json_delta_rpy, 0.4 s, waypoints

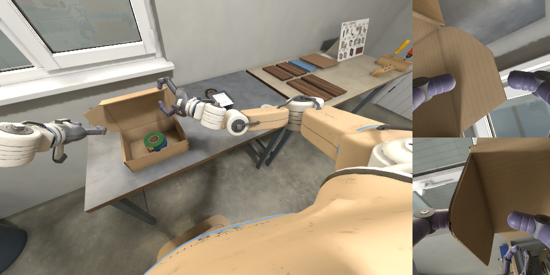R 574 -79 252, 86 50 -1, -14 22 -97, 42, tips 0 -27 129, 0 32 130. L 592 177 185, 78 -22 -59, 43 86 26, 47, tips 0 32 130, 0 -32 130. Base. Head -27 50. Camera 97 -34 536, 57 -29 -77, -45 -89 0

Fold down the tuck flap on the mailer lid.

{"right": {"position": {"x": -51.2, "y": -74.4, "z": -5.1}, "rotation": {"roll": 15.1, "pitch": 25.1, "yaw": -10.7}, "grip": 0.37, "thumb": {"thumb_x": 0.0, "thumb_y": -4.9, "thumb_z": 0.6}, "index": {"index_x": 0.0, "index_y": 0.1, "index_z": -0.1}}, "left": {"rotation": {"roll": 0.0, "pitch": 0.0, "yaw": -0.1}, "grip": 0.37, "thumb": {"thumb_x": 0.0, "thumb_y": -0.2, "thumb_z": 0.6}, "index": {"index_x": 0.0, "index_y": 0.4, "index_z": 0.0}}, "base": {"forward": -0.2, "left": -0.6, "turn_left": 0.0}}
